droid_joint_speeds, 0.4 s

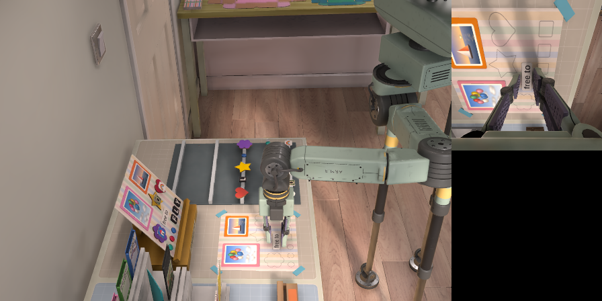R joints -78 101 88 107 79 89 83, 667 194 19, 0 0 -100, -93 37 0, 25. Torso joints 559. Base. Camera 1050 1100 1031, -22 -77 -60, -95 32 -6

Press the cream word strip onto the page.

[0.00, 0.01, -0.01, 0.00, -0.01, 0.01, 0.00, 0.93, 0.000, 0.000, 0.000, 0.000]
